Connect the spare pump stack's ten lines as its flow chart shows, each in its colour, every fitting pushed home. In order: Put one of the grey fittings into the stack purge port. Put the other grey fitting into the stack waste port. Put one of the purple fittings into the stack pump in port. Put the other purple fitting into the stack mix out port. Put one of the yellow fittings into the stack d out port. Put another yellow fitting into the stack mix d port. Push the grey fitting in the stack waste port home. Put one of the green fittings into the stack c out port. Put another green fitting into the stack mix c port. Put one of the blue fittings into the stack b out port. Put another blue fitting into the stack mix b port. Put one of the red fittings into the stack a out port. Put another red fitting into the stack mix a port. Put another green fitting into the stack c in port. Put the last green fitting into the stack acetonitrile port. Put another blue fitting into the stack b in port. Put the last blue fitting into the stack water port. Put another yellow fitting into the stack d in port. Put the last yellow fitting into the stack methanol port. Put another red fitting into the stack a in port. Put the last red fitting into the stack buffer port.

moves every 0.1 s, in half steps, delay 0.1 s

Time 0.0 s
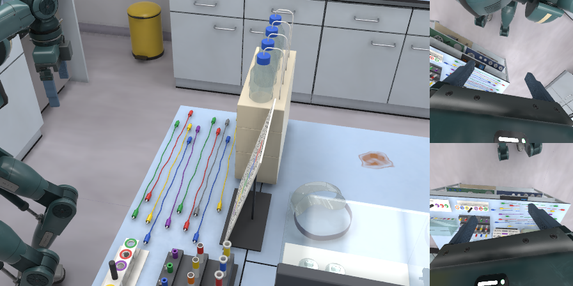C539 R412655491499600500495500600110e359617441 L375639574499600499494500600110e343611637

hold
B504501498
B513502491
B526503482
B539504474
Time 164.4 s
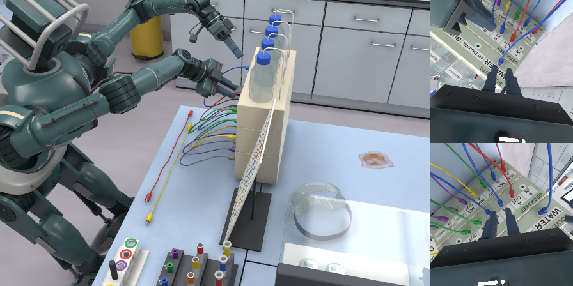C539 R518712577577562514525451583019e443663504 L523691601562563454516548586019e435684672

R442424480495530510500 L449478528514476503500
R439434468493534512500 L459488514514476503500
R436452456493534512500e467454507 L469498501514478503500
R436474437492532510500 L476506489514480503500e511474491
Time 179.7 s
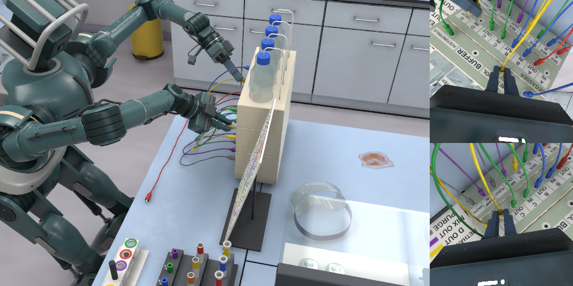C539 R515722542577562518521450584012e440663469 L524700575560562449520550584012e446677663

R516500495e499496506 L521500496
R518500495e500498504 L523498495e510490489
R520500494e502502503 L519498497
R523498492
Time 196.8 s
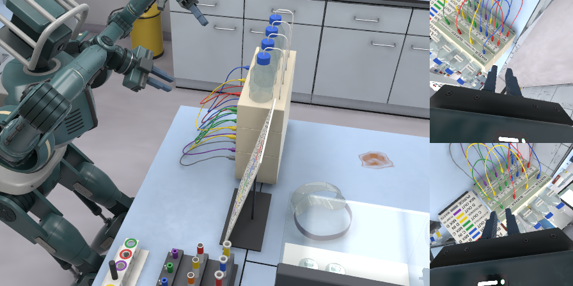C539 R473681539577561518520450584019e415641455 L496681637560561449520550584019e414703679

done
